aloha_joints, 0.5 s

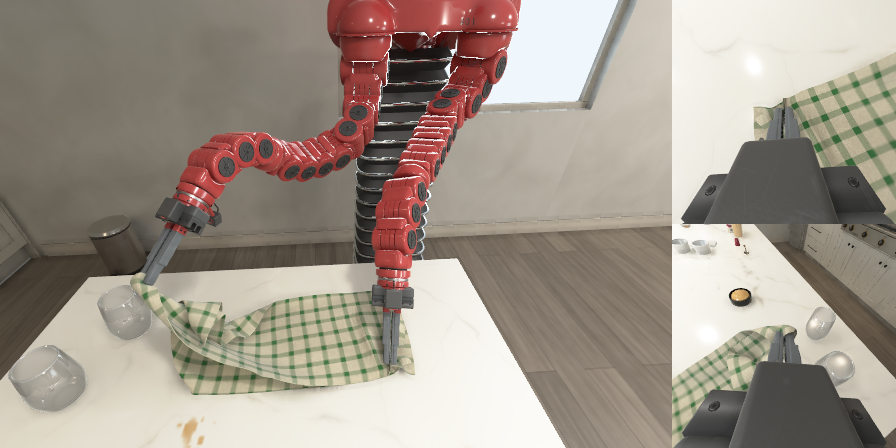R joints 14 19 23 16 38 -22 -8, 716 -615 214, 75 -40 -53, -47 -88 0, 2. L joints -50 25 9 1 -16 -14 31, 769 -193 17, 65 -11 -75, -17 -99 0, 3. Torso joints 760. Camera 1119 -306 582, -82 3 -57, 5 100 -2
[-0.866, 0.431, 0.165, 0.023, -0.271, -0.246, 0.546, 0.03, 0.244, 0.323, 0.404, 0.280, 0.658, -0.392, -0.134, 0.03, 0.760]

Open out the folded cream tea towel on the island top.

[-0.882, 0.431, 0.177, 0.027, -0.248, -0.253, 0.525, 0.05, 0.242, 0.325, 0.404, 0.280, 0.656, -0.393, -0.135, 0.00, 0.760]
